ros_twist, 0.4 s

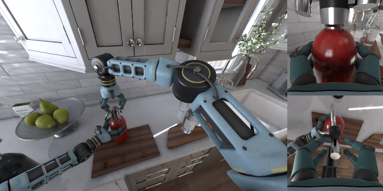R 523 27 324, 0 0 -100, 18 -98 0, 45, tips 18 -31 131, 19 30 131, -19 31 131, -19 -31 131. L 545 31 163, 57 -82 0, -82 -57 0, 88, tips 19 50 132, 19 -55 131, -19 -58 131, -19 53 132. Base. Camera 139 -21 663, 77 -21 -60, -26 -97 0

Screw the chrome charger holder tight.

right_twist: {linear: {x: -0.028, y: 0.025, z: 0.000}, angular: {x: 0.02, y: 0.00, z: 2.02}}
right_gripper: {position: 0.045}
right_thumb: {thumb_x: 0.000, thumb_y: 0.000, thumb_z: 0.000}
right_index: {index_x: 0.000, index_y: 0.000, index_z: 0.000}
right_middle: {middle_x: 0.000, middle_y: 0.000, middle_z: 0.000}
right_ring: {ring_x: 0.000, ring_y: 0.000, ring_z: 0.000}
left_twist: {linear: {x: 0.000, y: 0.000, z: 0.000}, angular: {x: 0.00, y: 0.00, z: 0.00}}
left_gripper: {position: 0.074}
left_thumb: {thumb_x: 0.000, thumb_y: 0.000, thumb_z: 0.000}
left_index: {index_x: 0.000, index_y: 0.000, index_z: 0.000}
left_middle: {middle_x: 0.000, middle_y: 0.000, middle_z: 0.000}
left_ring: {ring_x: 0.000, ring_y: 0.000, ring_z: 0.000}
cmd_vel: {linear: {x: 0.000, y: 0.000}, angular: {z: 0.000}}
